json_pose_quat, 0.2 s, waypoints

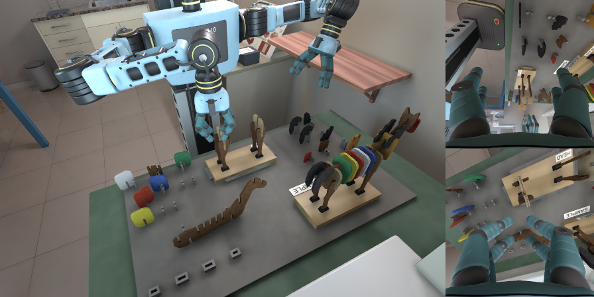R 460 -97 1027, 2 3 -100, 35 94 3, 20, tips 18 -18 131, 19 18 131, -19 18 131, -19 -18 131. L 341 304 1035, 6 -42 -91, 99 14 0, 112, tips 19 66 131, 19 -66 131, -19 -66 131, -19 66 131. Base. Camera 922 -252 1419, -69 25 -68, 40 91 -7
{"right": {"position": [0.460, -0.097, 1.027], "rotation": [0.006, 0.176, 0.984, 0.015], "gripper": 0.020, "thumb": [0.018, -0.018, 0.131], "index": [0.019, 0.018, 0.131], "middle": [-0.019, 0.018, 0.131], "ring": [-0.019, -0.018, 0.131]}, "left": {"position": [0.341, 0.304, 1.035], "rotation": [0.163, 0.640, 0.738, -0.141], "gripper": 0.112, "thumb": [0.019, 0.066, 0.131], "index": [0.019, -0.066, 0.131], "middle": [-0.019, -0.066, 0.131], "ring": [-0.019, 0.066, 0.131]}, "base": [0.000, 0.000, 0.000]}

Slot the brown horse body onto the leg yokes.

{"right": {"position": [0.488, -0.114, 1.003], "rotation": [0.011, 0.282, 0.959, 0.011], "index": [0.019, 0.018, 0.132], "ring": [-0.019, -0.017, 0.131]}}
